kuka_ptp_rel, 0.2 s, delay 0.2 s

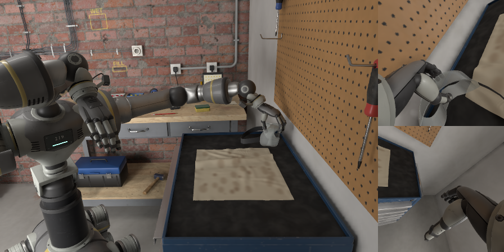R joints 144 21 -81 110 -92 98 -91, 538 30 242, 0 0 -100, 100 0 0, 81, tips 13 -10 103, 18 89 104, 3 90 105, -11 90 102, -24 88 86. L joints -57 92 89 62 95 -54 -13, 590 704 76, 14 4 -99, -96 -26 -14, 41, tips 14 -13 104, 18 -66 105, 3 -67 105, -11 -66 102, -23 -70 92. Torso joints 175. Camera 1143 -222 508, -71 61 -36, 67 74 -5

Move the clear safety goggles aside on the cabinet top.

L: PTP_REL {A1 0.09, A2 0.01, A3 0.05, A4 0.12, A5 -0.15, A6 -0.11, A7 0.16}
L: GRIP(25.7)
L: SET_ring({ring_x 0.8, ring_y 1.1, ring_z -0.8})
L: SET_little({little_x 0.2, little_y 1.4, little_z 0.1})
